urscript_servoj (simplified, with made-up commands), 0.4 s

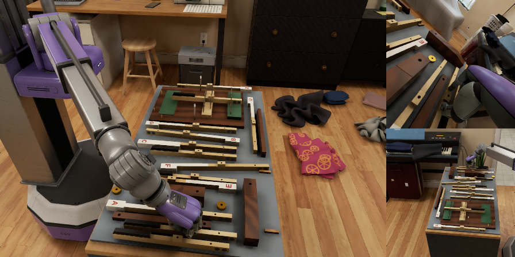R joints 52 86 285 31 -64 -60, 633 -585 44, 0 0 -100, 100 0 0, 14, tips 15 25 122, 15 71 123, 6 36 87, -9 32 79, -18 32 70. Torso joints 479. Base. Camera 697 -987 663, -9 79 -61, 99 12 0
servoj([0.9038, 1.4935, 0.285, 0.5482, -1.1257, -1.0528])
rq_move(217)
set_thumb([0.015, 0.025, 0.122])
set_index([0.015, 0.071, 0.123])
set_middle([0.006, 0.036, 0.087])
set_ring([-0.009, 0.032, 0.079])
set_little([-0.018, 0.032, 0.070])
set_torso([0.479])
set_base([0.000, 0.000, 0.0000])

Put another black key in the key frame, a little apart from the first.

rq_move(237)
set_thumb([0.016, 0.029, 0.122])
set_index([0.016, 0.063, 0.122])
set_ring([-0.009, 0.031, 0.078])
set_little([-0.018, 0.033, 0.070])
set_base([0.000, 0.000, -0.0004])
